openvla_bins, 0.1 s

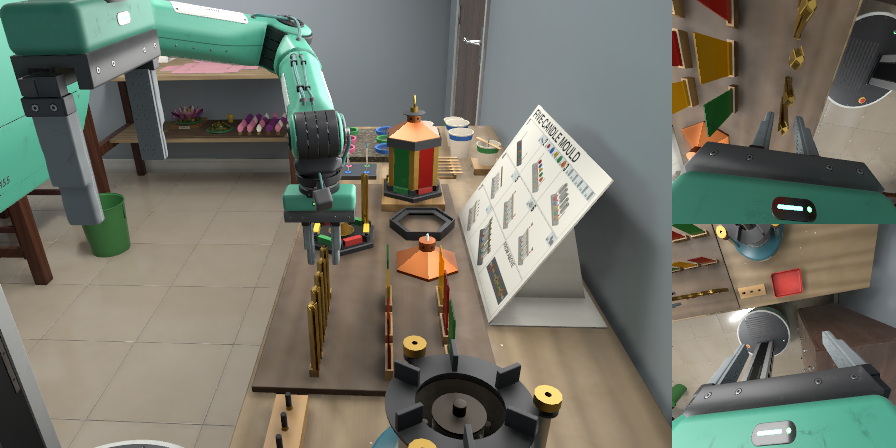R -159 -39 401, 3 89 45, -7 46 -89, 110. L -21 53 898, 4 89 45, -100 0 9, 30. Base. Camera 575, -3 -89 -45

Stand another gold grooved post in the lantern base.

128 128 128 128 128 128 255 128 128 128 128 128 128 0 128 128 128
